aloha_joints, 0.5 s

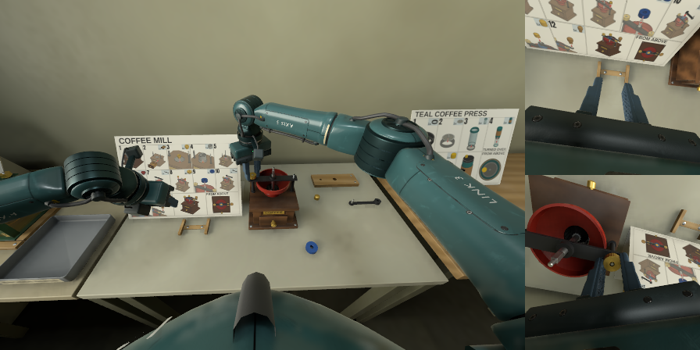R joints 90 2 -91 59 -90 89 -151, 542 18 184, 0 0 -100, -46 89 0, 23. L joints 74 70 -77 133 -119 77 59, 427 247 190, 47 -5 -88, -9 -100 1, 31. Torso joints 421. Base. Head -2 41. Camera 114 -3 557, 75 -2 -66, -3 -100 0
[1.291, 1.216, -1.350, 2.315, -2.084, 1.339, 1.038, 0.28, 1.570, 0.041, -1.584, 1.029, -1.564, 1.559, -2.632, 0.21, 0.421, 0.000, 0.000, 0.000, -0.031, 0.719]

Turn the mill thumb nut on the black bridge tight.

[1.290, 1.217, -1.350, 2.314, -2.083, 1.337, 1.036, 0.28, 1.573, 0.049, -1.590, 1.054, -1.578, 1.546, -1.429, 0.12, 0.421, 0.000, 0.000, 0.000, -0.030, 0.719]
